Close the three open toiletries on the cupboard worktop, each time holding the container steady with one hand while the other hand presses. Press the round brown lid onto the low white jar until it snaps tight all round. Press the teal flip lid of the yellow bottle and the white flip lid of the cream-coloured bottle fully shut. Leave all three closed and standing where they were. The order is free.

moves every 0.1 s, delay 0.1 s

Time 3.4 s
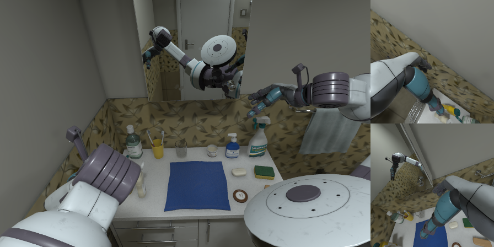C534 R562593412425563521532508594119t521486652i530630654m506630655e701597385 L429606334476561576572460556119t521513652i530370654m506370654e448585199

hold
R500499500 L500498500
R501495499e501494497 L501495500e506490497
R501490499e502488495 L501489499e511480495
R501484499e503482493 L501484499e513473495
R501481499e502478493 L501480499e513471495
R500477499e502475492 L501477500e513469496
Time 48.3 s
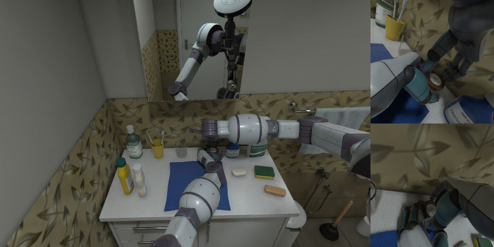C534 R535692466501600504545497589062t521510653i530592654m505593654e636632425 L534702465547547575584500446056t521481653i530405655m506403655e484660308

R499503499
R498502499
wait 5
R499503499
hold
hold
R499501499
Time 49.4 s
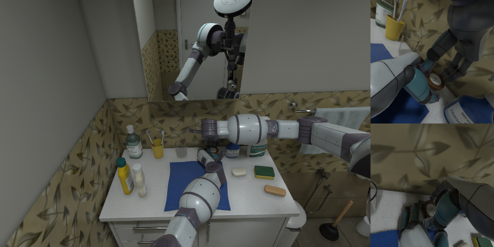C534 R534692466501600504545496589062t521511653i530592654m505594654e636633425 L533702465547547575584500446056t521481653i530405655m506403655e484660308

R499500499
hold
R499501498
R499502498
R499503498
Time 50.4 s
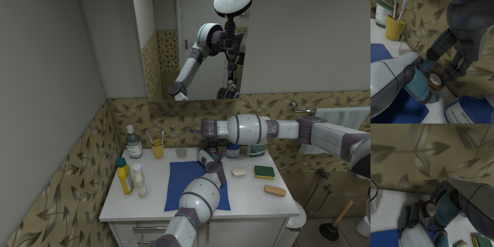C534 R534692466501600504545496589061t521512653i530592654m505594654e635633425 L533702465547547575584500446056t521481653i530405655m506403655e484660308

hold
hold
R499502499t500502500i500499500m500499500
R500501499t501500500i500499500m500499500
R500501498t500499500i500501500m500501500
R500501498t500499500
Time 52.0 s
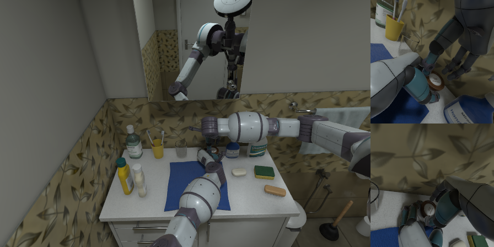C534 R534687464501600503545497589053t522520653i530587655m506599654e636631425 L533702465547547575584500446056t521481653i530405655m506403655e485659308

Rt500504500i500495500
Rt500504500i500495500
Rt500504500i500495500
R500501500t500504500i500495500
Rt500504500i500495500
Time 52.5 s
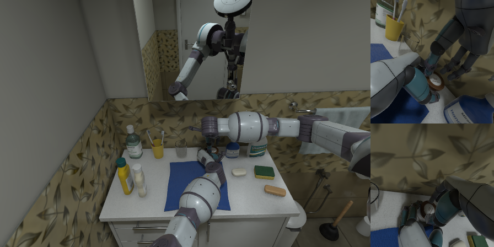C534 R534687464501600503545497589043t522525653i530580655m506599654e636631425 L533702465547547575584500446056t521481653i530405655m506403655e484659308

Rt500504500i500495500
Rt500504500i500495500
Rt500504500i500495500
Rt499504500i500495500
Rt499504500i500495500
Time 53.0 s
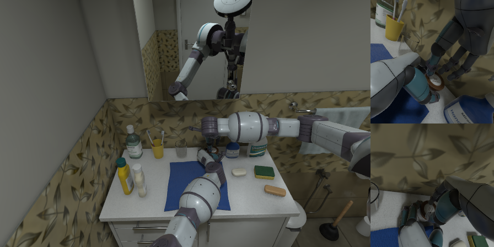C534 R534687464501600503545497589034t522531653i530572655m506599654e636631425 L533702465547547575584500446056t521481653i530405655m506403655e485659308

Rt500504500i500495500
R500501500t500504500i500494500
Rt500504500i500495500
Rt500504500
Rt500504500
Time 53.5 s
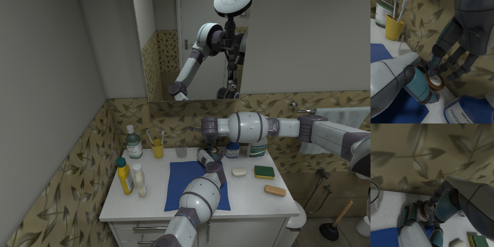C534 R534688464501600503545497589024t521537653i530565655m506599654e636631425 L533702465547547575584500446056t521481653i530405655m506403655e485659308

Rt500504500
Rt500504500
Rt500504500
Rt500504500
Rt500504500
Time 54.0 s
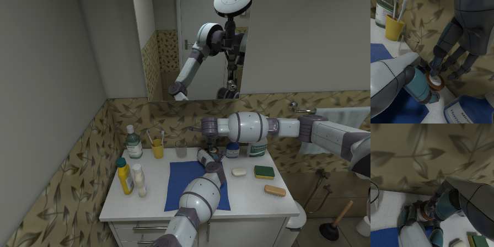C534 R534688464501600503545497589018t522543653i530564655m506599654e636631425 L533702465547547575584500446056t521481653i530405655m506403655e485659308

Rt500504500
Rt500503500
Rt499503500
Rt499503500
Rt500504500
Rt500504500
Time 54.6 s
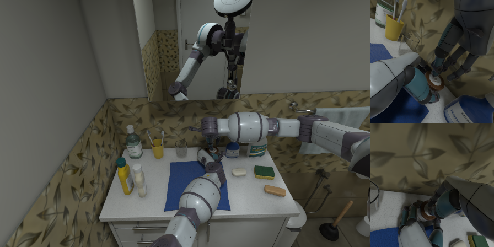C534 R534688464501600503545497589013t521548653i530565655m506599654e636631425 L533702465547547575584500446056t521481653i530405655m506403655e485659308

Rt500503499i500497499m500498500
Rt500501499i500499499m500499500
Rt500502499m500495500
Rt500502500m500495500
Ri500499500m500495500
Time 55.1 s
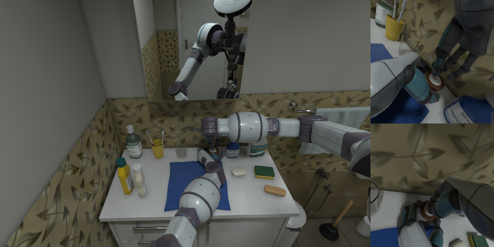C534 R534688464501600503545497589010t521550653i530566655m506595654e636631425 L533702465547547575584500446056t521481653i530405655m506403655e485659308

Rt500502500m500495500
Rm500495500
Rm500495500
Rm500495500
R503501501m500495500 Lt500490500i499507499m500504500
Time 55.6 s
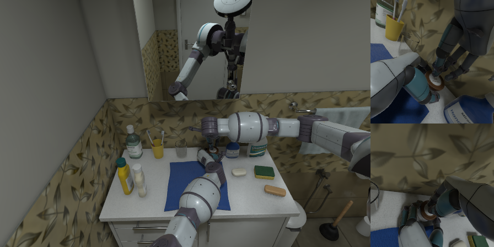C534 R534688464501600503545497589006t521550654i530566655m506587654e636631425 L533702465547547575584500446056t521481653i530405655m506403655e485659308

R506503502m500495500 Lt501490499
R508505502m500495500 Lt501489499
R507506502m500495500
R505507501m500495500
R502508500m500495500
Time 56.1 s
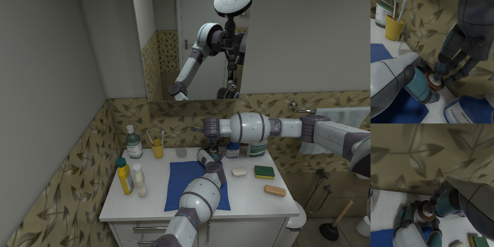C534 R537690465501600503545497589002t521550654i530566655m506579654e639631425 L534702465547547575584500446056t521481653i529406655m506403655e485659308

R500509500m500495500
R500512500m500495500
R500514500m500495500
R501516500m500495500
R501519501m500495500
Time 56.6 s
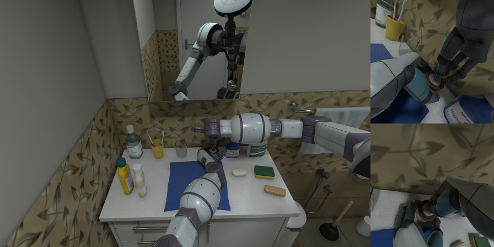C534 R537690465499600503545497589000t521552653i530566655m506571655e639631424 L534702464547547575584500446056t521480653i529405655m506403655e485659308

R501522501m500495500
R501523501m500495500
Rt501502499i500496498m500500499 Lt500491499i500509499m500506499
Rt502506498i499493498m500499499
Rt502510497i499490497m500499499
Rm500498499
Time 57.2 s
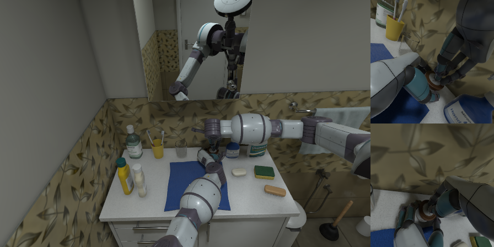C534 R537690465499600504545497589000t520552652i530566655m506567654e639632424 L534702464547547575584500447056t522480653i530404655m506402655e485659308

R502520501
R502509501
R502496501e499495503
R501485501e500490505
R500477502
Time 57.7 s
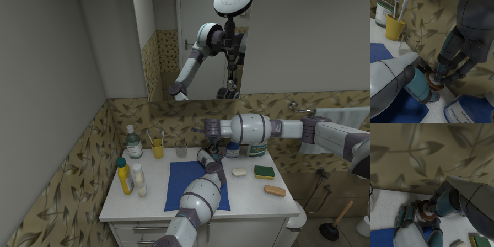C534 R537690465500600503545497589000t520553653i530565655m506566653e639631425 L534702465547547575584500446056t522481653i530406655m506404655e484660308

R500481500
hold
hold
hold
hold
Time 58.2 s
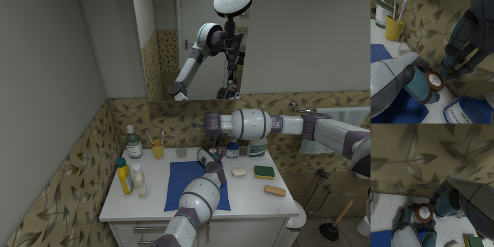C534 R537683465500600503545497589000t520553653i530565655m506566653e639628426 L533702465547547575584500446056t521481653i530406655m506404655e484659308

Rt502506498i500494497m500501500
Rt501502500i500497499m500502501
R501504499t501501499
Ri500497499
hold
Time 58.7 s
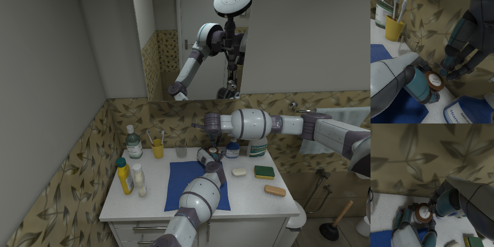C534 R537684465501600503545497589000t520552653i530566655m506567654e639629426 L533701465547547575584500446056t521481653i530406655m506404655e484659308

hold
R500501499
hold
L500501501
L500501504e501495505
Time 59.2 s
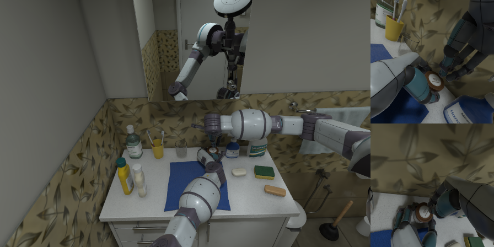C534 R537684465501600503545497589000t520551652i530565655m506567654e639629426 L533702465547547575584500446056t521481653i530406655m506404655e484659308

Ri500498499 L500501508e503494508
L501501512
L501502512
L500501510
L499500506
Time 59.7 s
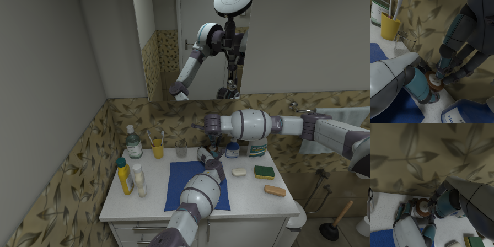C534 R537684465501600503545497589000t520552652i530566655m506567654e639629426 L533702470547547575584500446056t521481653i530406655m506404655e487657312

Lt500490499i500506499m500504499
L500501500t500495500i500503500m500502500
Lt500501500i500500501m500500501
Li500499500m500499500
hold
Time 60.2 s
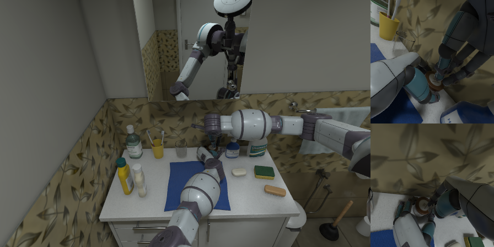C534 R537684465501600503545497589000t520552652i530566655m506567654e639629426 L533702471547547575584500446059t521483653i530405655m506403656e487657313

Lt500501500i500499499m500499499
Li500498500m500498500
Lt500505500i500494500m500494500
Lt500508500i500490500m500492500
Lt500508500i500490500m500492500
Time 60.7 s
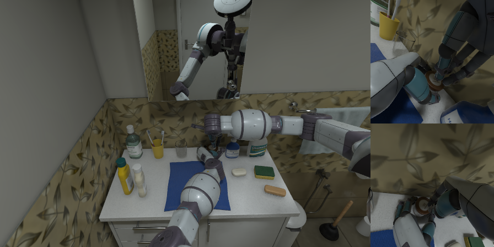C534 R537684465501600503545497589000t520552652i530566655m506567654e639629426 L533702471547547575584500446069t521487653i530399655m506397655e488657313

Lt500504500i500494500
Lm500498500
Lm500499499
Lt501500500m500500499
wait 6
R501494492t501501500i500498500 L495498492t500503500i500497500m500497500
R502489482500499500500t500490502i500510502m499511502 L490496484t500506500i500494500m500494500
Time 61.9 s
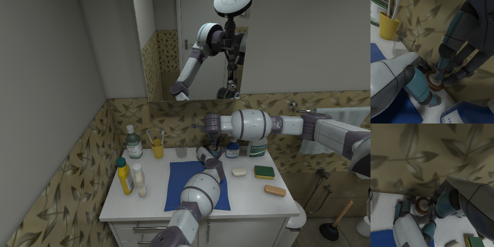C534 R538684464501600503545497589000t520551652i530566655m506567654e639629426 L533702470547547575584500446079t521492653i530392655m506392654e487657312

R503485468500497500500t501476502i501525502m500521501 L484494478t500509500i500491500m500491500e476498482
R505486459500496500500t501463501i500535501m500534500 L483492476499500500500
R506486455500495500500i499531498 L482489475
R505488456499495499500t500480498m500516499 L483487473498499501500e472491480
R504491463499495499500t500491499m500506500 L482483472497499502500
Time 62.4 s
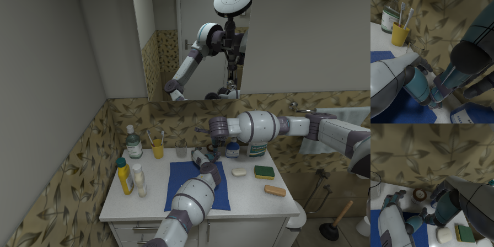C534 R540677445500600504538497592068t521514654i530604655m506603655e644628425 L525697457546548574585500447097t521501653i530384655m505384654e474656302

R503493473i500501500m500503500 L481479472496498502500
R502497486499498499500t500499500 L483481476e474485484
R501499495i500499500 L488486482498499501500e481488488
R500500500 L493493491
hold
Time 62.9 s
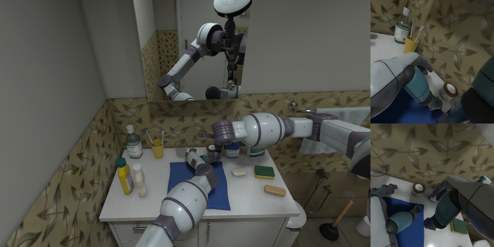C534 R542674438501600503535497594074t521511653i530605655m506606655e645628425 L518689446543552574586500450097t521501653i530384655m505384654e464650294

hold
hold
hold
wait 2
R500499501
hold
